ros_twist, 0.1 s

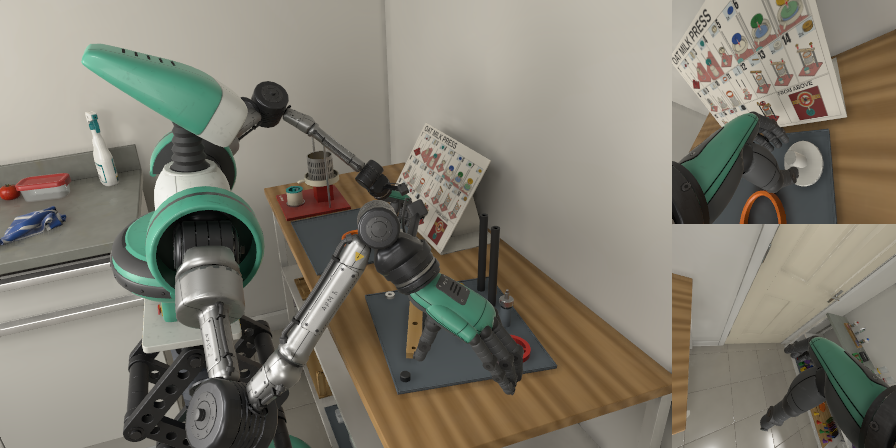R 334 -560 326, -1 0 -100, 77 -64 0, 96, tips 15 -12 123, 21 106 124, 4 106 125, -13 107 122, -28 104 102. L 586 297 73, 0 0 -100, -87 -49 0, 40, tips 15 -19 124, 21 -74 125, 4 -74 125, -12 -75 122, -28 -77 109. Base. Camera 58 -1062 816, 21 87 -44, 96 -28 -8

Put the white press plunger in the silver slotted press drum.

right_twist: {linear: {x: 0.000, y: 0.000, z: 0.000}, angular: {x: 0.00, y: 0.00, z: 0.00}}
right_gripper: {position: 0.096}
right_thumb: {thumb_x: 0.000, thumb_y: 0.000, thumb_z: 0.000}
right_index: {index_x: 0.000, index_y: 0.000, index_z: 0.000}
right_middle: {middle_x: 0.000, middle_y: 0.000, middle_z: 0.000}
right_ring: {ring_x: 0.000, ring_y: 0.000, ring_z: 0.000}
right_little: {little_x: 0.000, little_y: 0.000, little_z: 0.000}
left_twist: {linear: {x: -0.003, y: -0.002, z: -0.036}, angular: {x: 0.00, y: 0.00, z: 0.00}}
left_gripper: {position: 0.040}
left_thumb: {thumb_x: 0.000, thumb_y: 0.000, thumb_z: 0.000}
left_index: {index_x: 0.000, index_y: 0.000, index_z: 0.000}
left_middle: {middle_x: 0.000, middle_y: 0.000, middle_z: 0.000}
left_ring: {ring_x: 0.000, ring_y: 0.000, ring_z: 0.000}
left_little: {little_x: 0.000, little_y: 0.000, little_z: 0.000}
cmd_vel: {linear: {x: 0.000, y: 0.000}, angular: {z: 0.00}}
